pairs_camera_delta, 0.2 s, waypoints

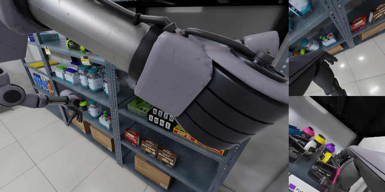R 396 -112 552, 26 53 81, 51 -79 35, 90, tips 15 -6 124, 25 99 126, 5 100 125, -16 100 122, -39 98 106. L -514 194 969, -26 96 6, -23 -1 -97, 96, tips 15 12 123, 26 -105 124, 5 -106 125, -16 -106 122, -40 -102 103. Base. Camera 1529, 3 -86 -50

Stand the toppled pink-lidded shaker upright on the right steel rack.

R: position x=-1 y=+2 z=-1 rotation rx=-0.1 ry=+0.0 rz=+0.1 grip=-1 thumb thumb_x=+0 thumb_y=+0 thumb_z=+0 index index_x=+0 index_y=+0 index_z=+0 middle middle_x=+0 middle_y=-1 middle_z=+0 ring ring_x=+0 ring_y=+0 ring_z=+0 little little_x=+0 little_y=+0 little_z=+0 | L: position x=-2 y=+2 z=-2 rotation rx=-0.2 ry=-0.1 rz=+0.1 | base forward=+25 left=-5 turn_left=+0.2
